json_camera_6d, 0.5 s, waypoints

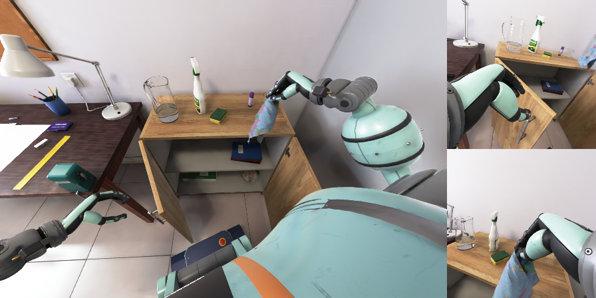R 160 -175 501, -57 25 78, -7 -97 25, 0, tips 13 41 125, 21 51 126, 4 53 125, -12 50 121. L -323 189 482, 70 29 65, 17 82 -55, 36, tips 14 -22 125, 21 -72 125, 4 -73 125, -13 -73 122. Camera 1345, 1 -64 -77
{"right": {"position": [0.160, -0.175, 0.501], "rotation": [-0.817, -0.084, -0.570, -0.075, -0.966, 0.249], "gripper": 0.000, "thumb": [0.013, 0.041, 0.125], "index": [0.021, 0.051, 0.126], "middle": [0.004, 0.053, 0.125], "ring": [-0.012, 0.050, 0.121]}, "left": {"position": [-0.323, 0.189, 0.482], "rotation": [0.689, -0.499, -0.526, 0.175, 0.819, -0.547], "gripper": 0.036, "thumb": [0.014, -0.022, 0.125], "index": [0.021, -0.072, 0.125], "middle": [0.004, -0.073, 0.125], "ring": [-0.013, -0.073, 0.122]}}

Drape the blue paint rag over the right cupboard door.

{"right": {"position": [0.262, -0.142, 0.472], "rotation": [-0.784, -0.025, -0.620, -0.165, -0.955, 0.247], "gripper": 0.001, "thumb": [0.016, 0.058, 0.119], "index": [0.020, 0.039, 0.122], "middle": [0.005, 0.049, 0.123], "ring": [-0.012, 0.049, 0.121]}, "left": {"position": [-0.323, 0.190, 0.482], "rotation": [0.689, -0.499, -0.526, 0.175, 0.819, -0.547], "gripper": 0.037, "thumb": [0.015, -0.022, 0.125], "index": [0.020, -0.072, 0.125], "middle": [0.004, -0.073, 0.125], "ring": [-0.013, -0.072, 0.122]}}
